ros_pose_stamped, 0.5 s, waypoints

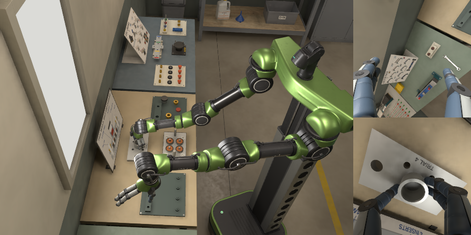R 671 -476 890, 0 0 -100, -21 98 0, 48, tips 0 -32 146, 12 33 146, -12 33 147. L 847 159 1352, 49 -4 -87, -87 -1 -49, 126, tips 0 75 145, 12 -74 147, -12 -74 147. Base. Camera 972 828 2561, -27 -63 -73, -93 35 4
right_pose: {position: {x: 0.6708, y: -0.4755, z: 0.8905}, orientation: {x: 0.106, y: -0.994, z: 0.001, w: 0.001}}
right_gripper: {position: 0.0481}
right_thumb: {thumb_x: 0.0000, thumb_y: -0.0323, thumb_z: 0.1460}
right_index: {index_x: 0.0115, index_y: 0.0329, index_z: 0.1463}
right_middle: {middle_x: -0.0115, middle_y: 0.0330, middle_z: 0.1471}
left_pose: {position: {x: 0.8465, y: 0.1593, z: 1.3516}, orientation: {x: -0.683, y: 0.684, z: -0.193, w: 0.167}}
left_gripper: {position: 0.1261}
left_thumb: {thumb_x: 0.0000, thumb_y: 0.0752, thumb_z: 0.1454}
left_index: {index_x: 0.0115, index_y: -0.0741, index_z: 0.1465}
left_middle: {middle_x: -0.0115, middle_y: -0.0741, middle_z: 0.1465}
base: {forward: 0.0000, left: 0.0000, turn_left: 0.000}

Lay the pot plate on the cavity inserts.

right_pose: {position: {x: 0.6706, y: -0.4753, z: 0.8908}, orientation: {x: 0.106, y: -0.994, z: 0.001, w: 0.001}}
right_gripper: {position: 0.0297}
right_thumb: {thumb_x: 0.0000, thumb_y: -0.0064, thumb_z: 0.1365}
right_index: {index_x: 0.0115, index_y: 0.0106, index_z: 0.1413}
right_middle: {middle_x: -0.0115, middle_y: 0.0109, middle_z: 0.1416}
left_pose: {position: {x: 0.8470, y: 0.1589, z: 1.3516}, orientation: {x: -0.683, y: 0.684, z: -0.193, w: 0.167}}
base: {forward: 0.0000, left: -0.0001, turn_left: 0.000}
